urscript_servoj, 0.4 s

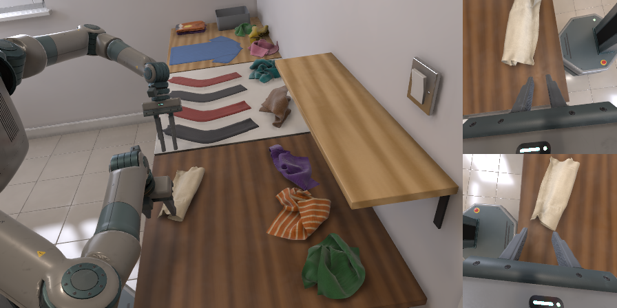R joints 67 36 -90 127 -117 65 6, 444 -17 831, 4 42 -90, 100 -8 1, 60. L joints 59 73 -79 119 -89 61 -50, 456 312 832, 0 -42 -91, -100 1 -1, 30. Torso joints 708. Base. Camera 643 -810 1528, 2 83 -56, 99 -10 -11
servoj([1.1609, 0.6266, -1.5736, 2.2171, -2.0420, 1.1394, 0.1129]) # right
rq_move(136) # right
servoj([1.0211, 1.2713, -1.3733, 2.0847, -1.5511, 1.0575, -0.8670]) # left
rq_move(195) # left
set_torso([0.708])
set_base([0.000, 0.000, 0.0000])

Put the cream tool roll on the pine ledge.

servoj([1.1602, 0.6410, -1.5697, 2.2166, -2.0377, 1.1347, 0.1154]) # right
servoj([1.0538, 1.2321, -1.3974, 2.1009, -1.5964, 1.0804, -0.8040]) # left
rq_move(185) # left
set_base([0.000, 0.000, 0.0003])
